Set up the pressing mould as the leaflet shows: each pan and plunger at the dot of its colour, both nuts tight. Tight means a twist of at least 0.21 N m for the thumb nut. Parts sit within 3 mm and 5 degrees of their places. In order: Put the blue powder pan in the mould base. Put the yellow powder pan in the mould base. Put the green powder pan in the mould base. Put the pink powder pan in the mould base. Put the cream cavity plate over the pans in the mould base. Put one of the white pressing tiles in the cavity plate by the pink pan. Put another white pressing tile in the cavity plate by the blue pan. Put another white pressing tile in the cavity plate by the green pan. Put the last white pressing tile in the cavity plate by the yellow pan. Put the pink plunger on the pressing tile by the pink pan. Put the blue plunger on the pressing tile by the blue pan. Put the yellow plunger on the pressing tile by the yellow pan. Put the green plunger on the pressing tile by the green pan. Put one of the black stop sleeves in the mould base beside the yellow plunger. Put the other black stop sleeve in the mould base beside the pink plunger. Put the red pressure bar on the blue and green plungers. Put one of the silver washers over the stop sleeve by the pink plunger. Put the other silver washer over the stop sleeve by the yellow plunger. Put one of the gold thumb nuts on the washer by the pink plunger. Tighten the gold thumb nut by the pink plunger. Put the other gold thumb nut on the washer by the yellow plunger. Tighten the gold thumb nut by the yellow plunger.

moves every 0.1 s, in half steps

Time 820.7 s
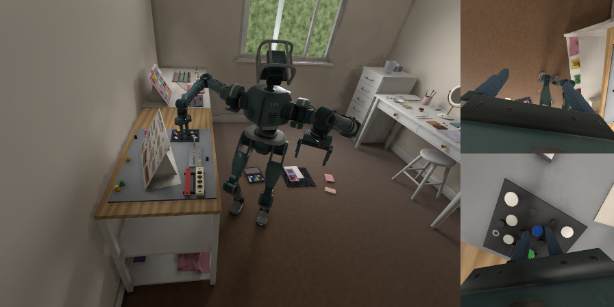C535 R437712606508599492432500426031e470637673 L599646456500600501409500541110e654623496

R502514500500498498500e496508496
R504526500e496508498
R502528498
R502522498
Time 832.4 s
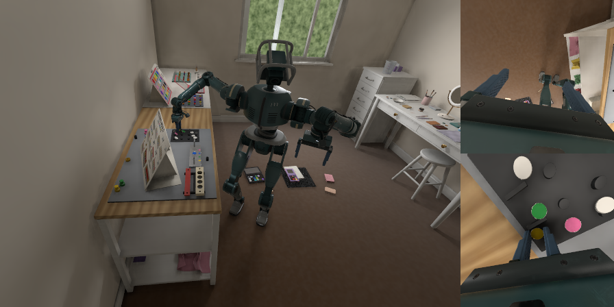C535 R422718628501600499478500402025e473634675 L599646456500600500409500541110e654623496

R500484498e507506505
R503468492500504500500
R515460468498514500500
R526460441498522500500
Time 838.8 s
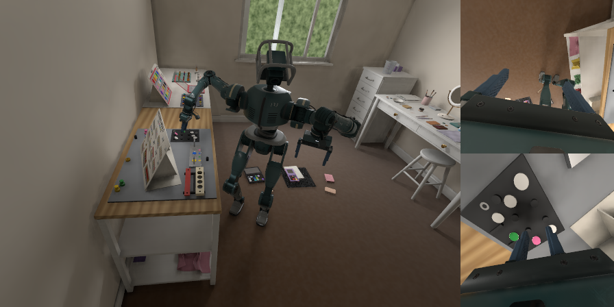C535 R435705608477597493479488403034e479631678 L599646456500600501409500541110e654623496

R503518594515460511500e577472533
R502528560511472507500e542486514
R501534528506486503500e511498505
R499522508
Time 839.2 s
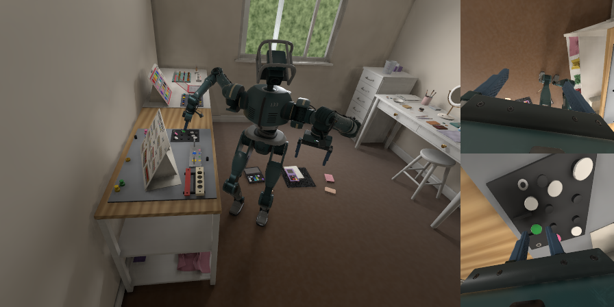C535 R436711622473596495501495400034e489628682 L599646456500600501409500541110e654623496

hold
R500500500
hold
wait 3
R496512500500502498500
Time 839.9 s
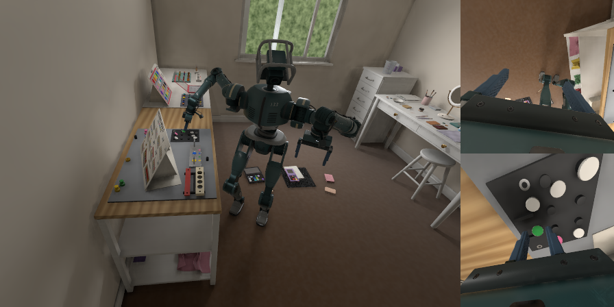C535 R435712623473596495501495400034e489628682 L599646456500600501409500541110e654623496

R492526499500504498500
R492528499
R494522501
R496512500
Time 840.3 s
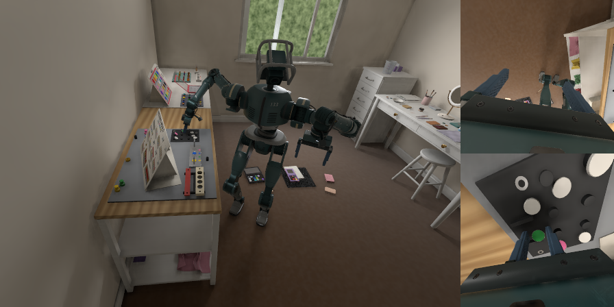C535 R434718622473596496500495400034e485629681 L599646456500600501409500541110e654623496

hold
hold
R502500500500500500489
hold
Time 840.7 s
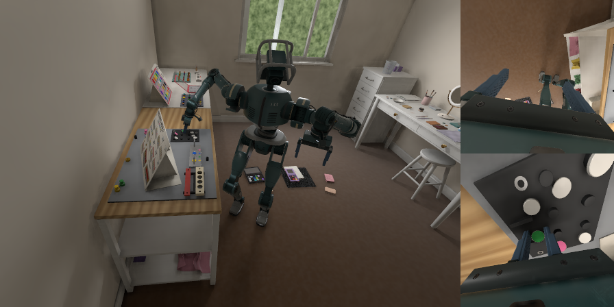C535 R434718622473596496500495400026e485630681 L599646456500600500409500541110e654623496

R500500500
R500500500502500500496
hold
R500500500500500500500
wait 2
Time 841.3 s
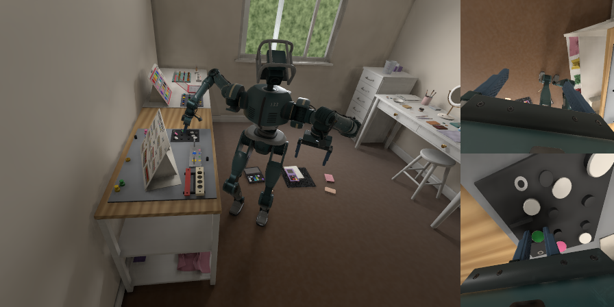C535 R434718622473596496500496400025e485630680 L599646456500600500409500541110e654623496

R500482500
R500462496500502500500e512494503
R500446476498512498500
R499442452495522494500
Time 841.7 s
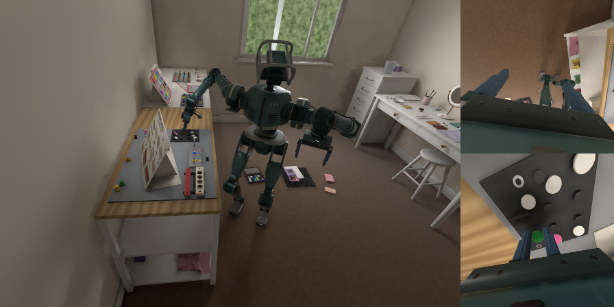C535 R434710620474596496495495400025e486628681 L599646456500600501409500541110e654623496

R499464424493534493500
R499486404493546491500e407530451
R498498396493550491500e400536437
R502500393493550491500e402532421
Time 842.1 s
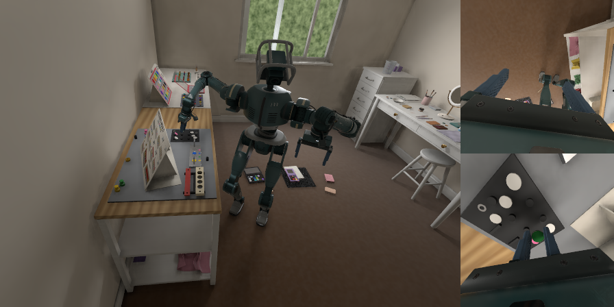C535 R434705604479598499469492405025e468633671 L599646456500600500409500541110e654623496

R510500397493550491500e414528416
R520500396493552491500
R530502399495554492500
R541502402495554492500
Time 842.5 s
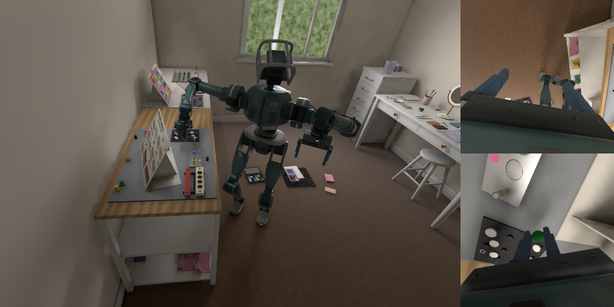C535 R438705578487599502430492429025e450639651 L599646456500600500409500541110e654623496

R549500407497552492500
R558500412497552492500
R564500415499552494500
R564504417499550494500
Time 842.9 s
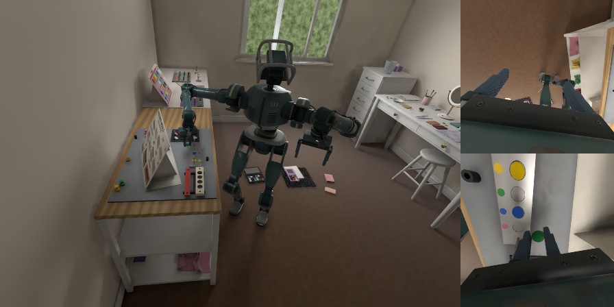C535 R450705558494600505408496462025e441643629 L599646456500600500409500541110e654623496

R561518426499546494500
R552534437501540494500
R531540463500524496500
R511538487500508500500
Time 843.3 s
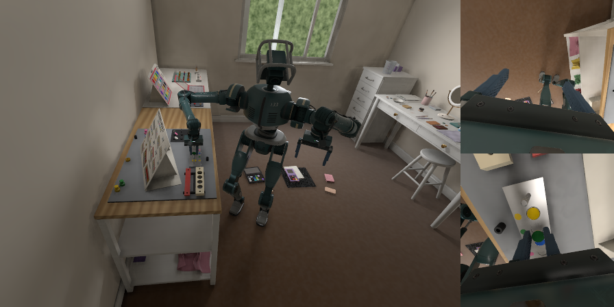C535 R461711544500600507401500489025e439647612 L599646456500600501409500541110e654623496

R500524500
hold
hold
R500500500
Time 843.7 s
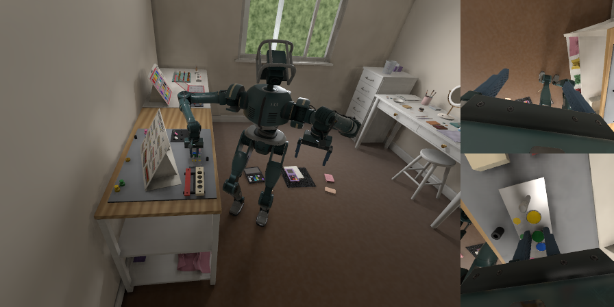C535 R461715544499600507401500489025e439648612 L599646456500600500409500541110e654623496

hold
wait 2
R500502500498502498500
hold
R498504502
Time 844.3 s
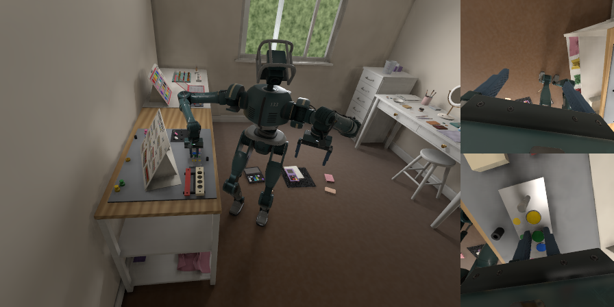C535 R461715544500600506400501490025e439648612 L599646456500600500409500541110e654623496

R500504500
R500506500
hold
R500502500
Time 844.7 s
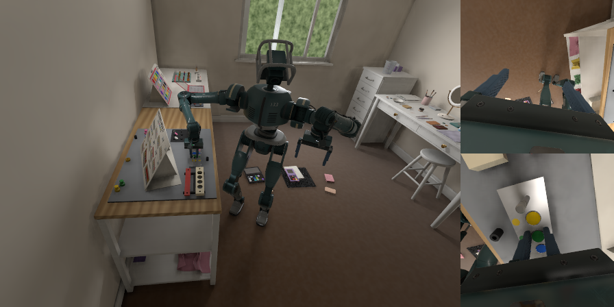C535 R461716544500600506400501490025e439649612 L599646456500600501409500541110e654623496

R500502498
hold
hold
hold
R500500500498500500514
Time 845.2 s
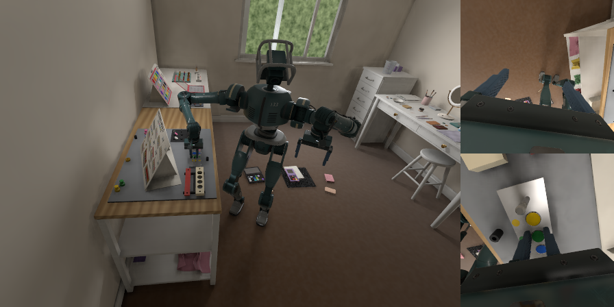C535 R461716544500600506400501490025e439649612 L599646456500600500409500541110e654623496

R500500500498500500506
hold
hold
R500496500
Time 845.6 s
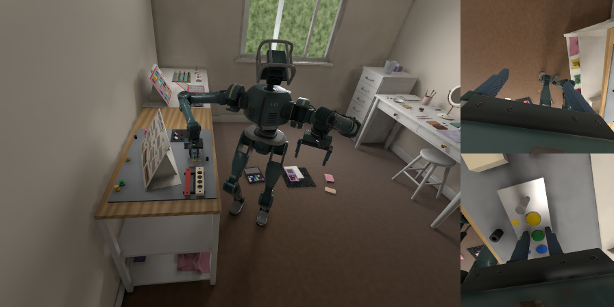C535 R461716544500600505400501490031e439649612 L599646456500600501409500541110e654623496

R498484502500502500500
R495472511500506502500
R481470536497522508500
R466474564493536515503
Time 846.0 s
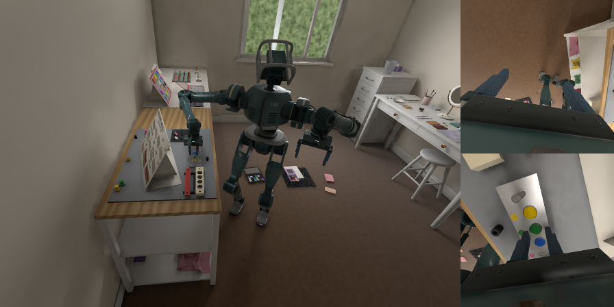C535 R459711548497600504400498498031e439647617 L599646456500600501409500541110e654623496

R457482580490544519500
R456490585488548519500
R456496585486550517500
R454498587486550517500e540474605
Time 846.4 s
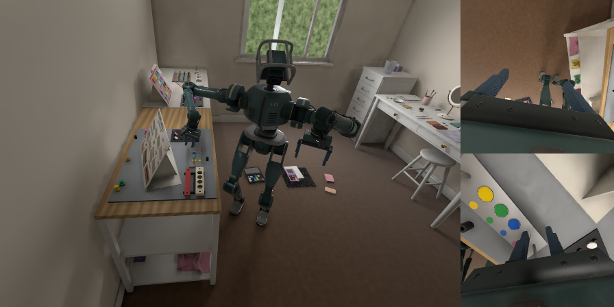C535 R451709564486599499405487530034e445641640 L599646456500600501409499541110e654623496

R454500587484550518500e550480602
R454500587481548516500e562476597
R454498587479548516500e571476596
R454500589477548516500
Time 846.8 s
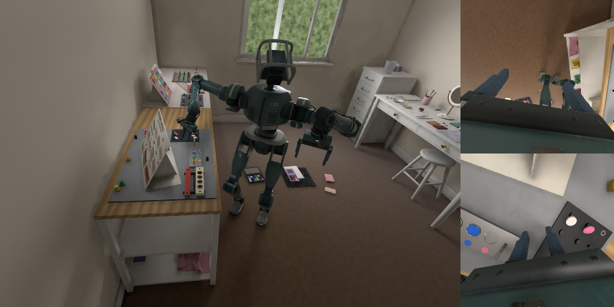C535 R439708585470595493429482569034e458636662 L599646456500600501409500541110e654623496

R454500587475546514500
R456500587473546513500
R456504583473544513500
R459510576475538512500
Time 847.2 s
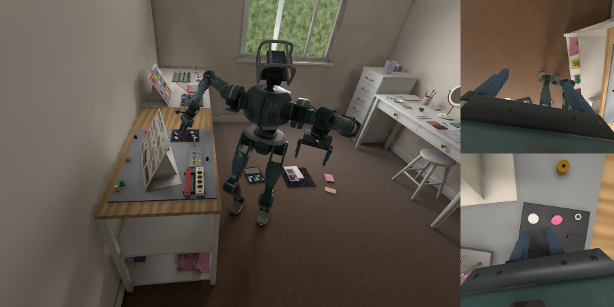C535 R429709604457589487459493591034e477632677 L599646456500600501409499541110e654623496

R471516555483528508500e551516529
R485518532488516505500
R493512513
hold
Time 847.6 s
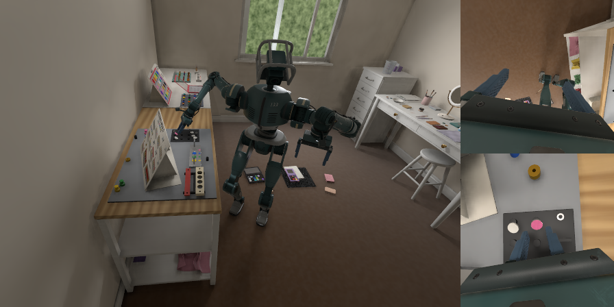C535 R425712613451586485473501596034e485635681 L599646456500600500409500541110e654623496

R500502500
hold
R500500500
hold
hold
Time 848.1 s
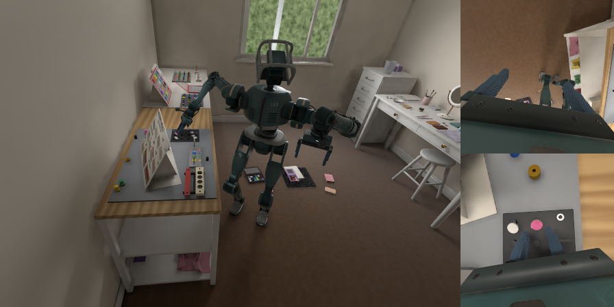C535 R425712613451586485473501596034e485635681 L599646456500600501409500541110e654623496

R494510499500504498500
R487520495502508496500
R485524495
R488520497
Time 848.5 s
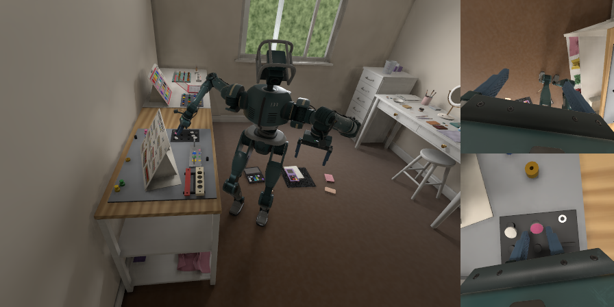C535 R422716612452587488476500597034e481637680 L599646456500600501409500541110e654623496

R494510499
R498502498
hold
R500500500500500500489
hold
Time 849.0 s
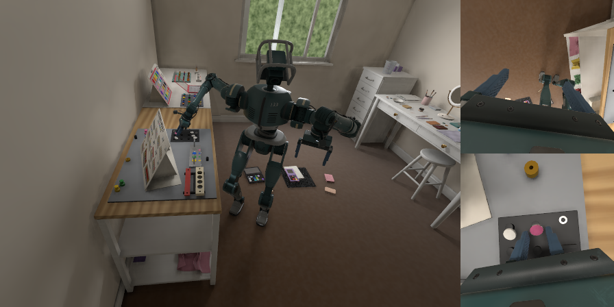C535 R422717612452587488476500597034e480638679 L599646456500600500409500541110e654623496

hold
hold
R500500500500500500496
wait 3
R500484500
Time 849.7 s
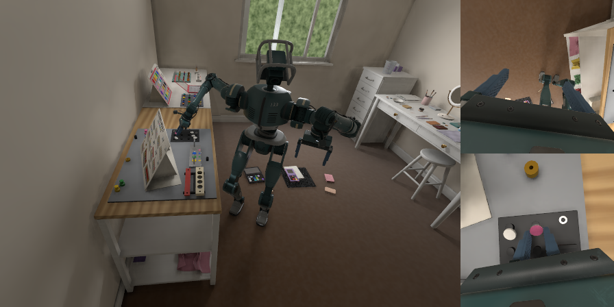C535 R422717612452587488476501597025e480638679 L599646456500600500409500541110e654623496

R500466498500498500500
R502448484506492497500
R507440465511484493500
R512460439519472488500
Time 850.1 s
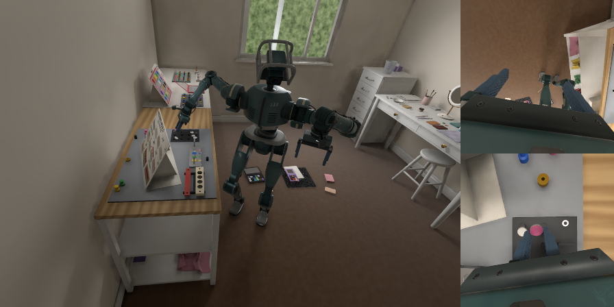C535 R423705606456589489467496594025e479633678 L599646456500600500409500541110e654623496

R518484418525462486500e418502446
R522498412527456483500e413514436
R528502413525454484500
R537502422520454482500
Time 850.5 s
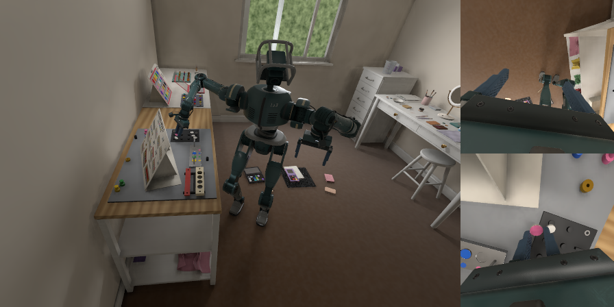C535 R428705589469595494440486579025e461635664 L599646456500600500409500541110e654623496

R546502431520454482500
R558502438518454480500
R571500445516454480500
R580500452514452481500
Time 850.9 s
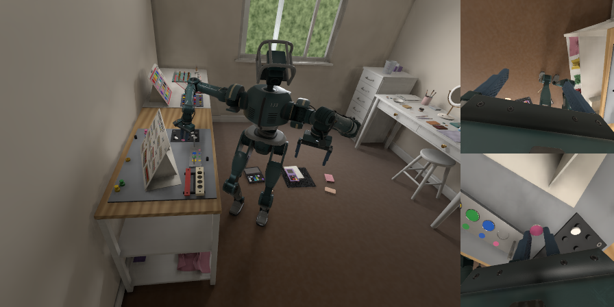C535 R443705574486599500412488546025e450638650 L599646456500600500409500541110e654623496

R583506460512454479500
R579522464510456479500
R567536469506464481500
R540540482503480490500
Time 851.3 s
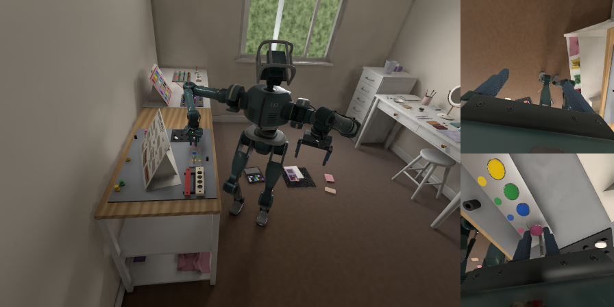C535 R457709567499600504402498519025e444642638 L599646456500600500409500541110e654623496

R514538495
R500522500
R500506500500500500500
hold
hold
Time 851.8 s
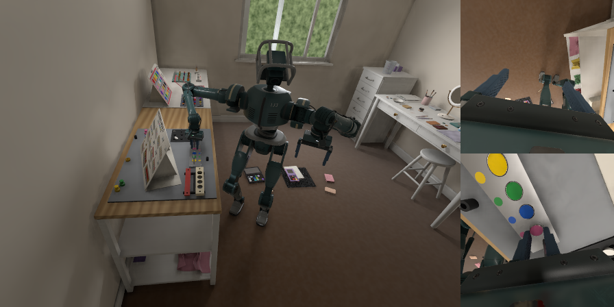C535 R459714566500600505401500516025e443643636 L599646456500600500409500541110e654623496

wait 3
R498502500498500500500
R498504498
R500504500498500500500
R500504500
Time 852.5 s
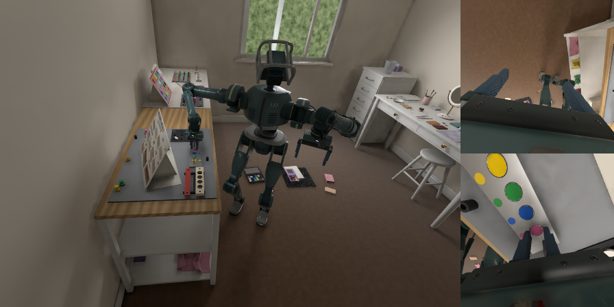C535 R459715566500600504401500516025e443643636 L599646456500600500409500541110e654623496

R500506500
R500506500
hold
R500500502
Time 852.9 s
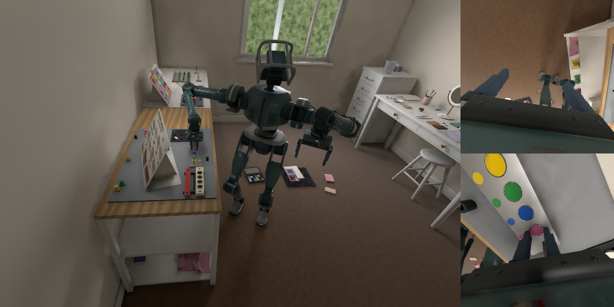C535 R459716566500600503401500516025e443643636 L599646456500600501409500541110e654623496

hold
R500500502
hold
R500500500500500500515
R500500500500500500506
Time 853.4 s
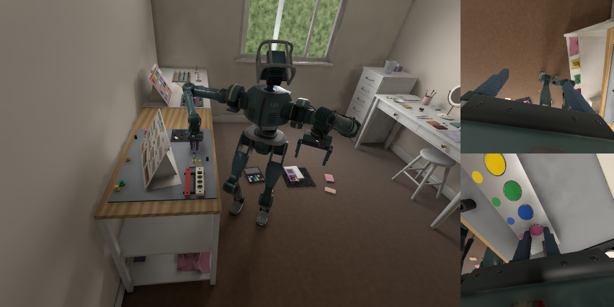C535 R459716567500600503401500516028e443643636 L599646456500600500409500541110e654623496

hold
hold
R500498500
R496484496500504500500
R489468489498512500500
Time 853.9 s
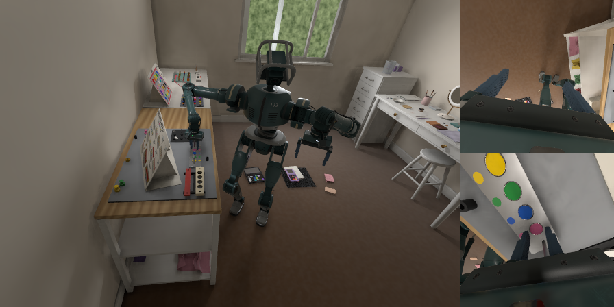C535 R459714566500600503401500517031e443643637 L599646456500600500409500541110e654623496

R475458472496528500500
R462452459496542500527
R466460463498538500500
R477474474498526500500
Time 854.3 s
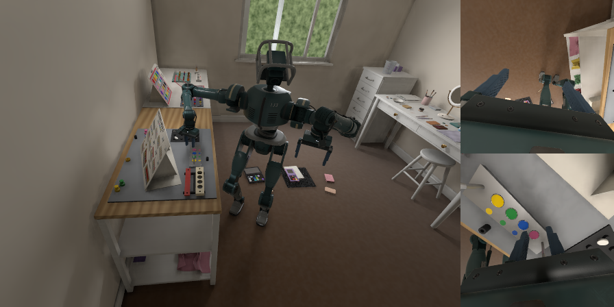C535 R452705559501600501409500541040e442643633 L599646456500600500409500541110e654623496

R487488487498514500500
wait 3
R500500500
hold
hold
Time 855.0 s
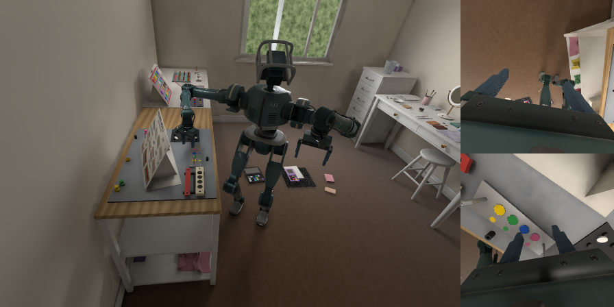C535 R450703558500600500412500547058e442643633 L599646456500600500409500541110e654623496

R508500481500496500500
R516500460500490500500e488504457
R522500438500484500500e486504433
R529498421500480500500
